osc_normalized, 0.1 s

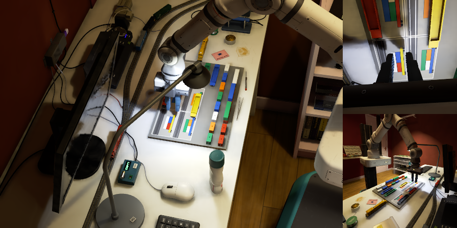R 651 102 53, -2 10 -99, -98 -21 0, 20. Base. Camera 68 1209 1421, 31 -59 -75, -90 -43 -4

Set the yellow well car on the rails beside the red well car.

[-0.070, -0.089, -0.012, 0.000, 0.000, 0.008, 0.53, 0.000, 0.000, 0.000]
